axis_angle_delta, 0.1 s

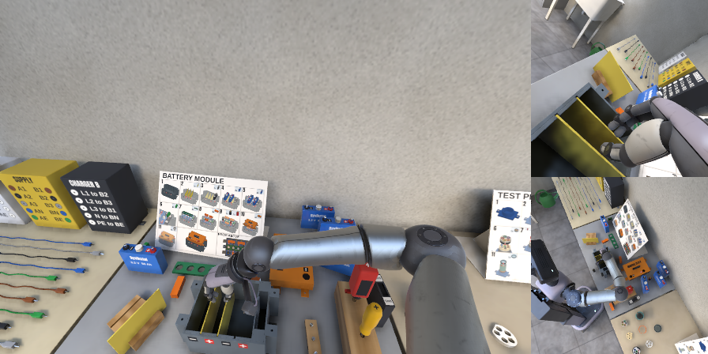R 445 -8 135, 1 3 -100, 47 88 3, 17, tips 12 25 105, 20 54 106, 6 54 105, -8 34 56. Base. Head -18 32. Camera 136 -29 669, 81 -26 -53, -30 -95 0

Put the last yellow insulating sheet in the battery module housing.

position: 0.6 2.5 0.5; rotation: -0.20 0.10 -0.98 2.1; gripper: 1.7; thumb: 0.0 0.0 0.0; index: 0.0 0.0 0.0; middle: 0.1 0.1 0.0; ring: 0.0 0.0 0.0
base: 0.0 0.0 0.0
